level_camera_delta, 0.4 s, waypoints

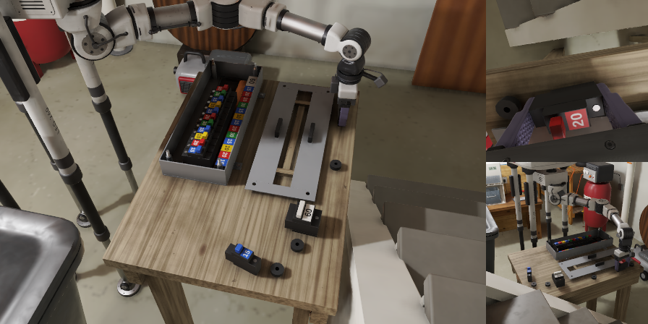R 260 832 933, 1 100 0, -17 0 -98, 75. Base. Camera 856, -3 74 67, 100 4 0

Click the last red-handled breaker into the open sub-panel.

R491419502500505500490 B500500500
